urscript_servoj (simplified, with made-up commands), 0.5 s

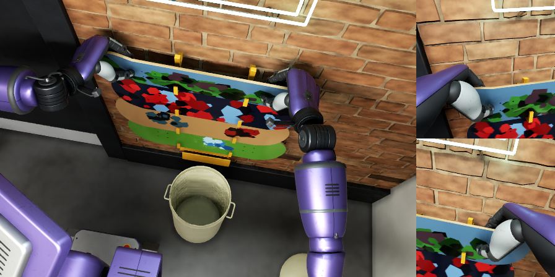R joints -19 98 35 97 105 -39 25, 810 -659 1315, 38 44 -82, 93 -17 34, 19, tips 26 45 218, 36 88 218, 7 93 218, -22 91 213, -48 127 191. L joints 104 16 -83 105 41 -75 111, 813 -148 1314, 37 -51 -77, -93 -17 -33, 12, tips 26 -52 217, 36 -88 218, 7 -92 219, -22 -100 213, -48 -123 191. Torso joints 482. Camera 78 -498 2493, 39 2 -92, 16 -99 5
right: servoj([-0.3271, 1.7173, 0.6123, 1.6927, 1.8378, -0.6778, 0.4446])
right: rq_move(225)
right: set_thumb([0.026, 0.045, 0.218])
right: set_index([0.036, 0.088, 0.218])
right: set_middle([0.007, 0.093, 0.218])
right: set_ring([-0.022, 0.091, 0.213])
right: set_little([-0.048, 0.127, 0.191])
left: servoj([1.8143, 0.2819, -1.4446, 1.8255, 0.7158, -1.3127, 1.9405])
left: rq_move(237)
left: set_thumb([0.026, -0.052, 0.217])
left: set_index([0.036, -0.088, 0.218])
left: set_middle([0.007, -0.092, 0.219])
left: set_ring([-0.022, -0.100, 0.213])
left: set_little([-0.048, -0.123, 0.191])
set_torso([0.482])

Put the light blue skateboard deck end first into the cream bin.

right: servoj([-0.3250, 1.7117, 0.6132, 1.6980, 1.8241, -0.6719, 0.4630])
right: rq_move(255)
right: set_thumb([0.029, 0.085, 0.206])
right: set_index([0.035, 0.071, 0.210])
right: set_middle([0.007, 0.084, 0.214])
right: set_ring([-0.021, 0.085, 0.210])
right: set_little([-0.048, 0.124, 0.191])
left: servoj([1.8148, 0.2821, -1.4447, 1.8263, 0.7154, -1.3140, 1.9421])
left: rq_move(255)
left: set_thumb([0.030, -0.087, 0.206])
left: set_index([0.035, -0.072, 0.212])
left: set_middle([0.008, -0.082, 0.215])
left: set_ring([-0.021, -0.095, 0.211])
left: set_little([-0.048, -0.119, 0.191])
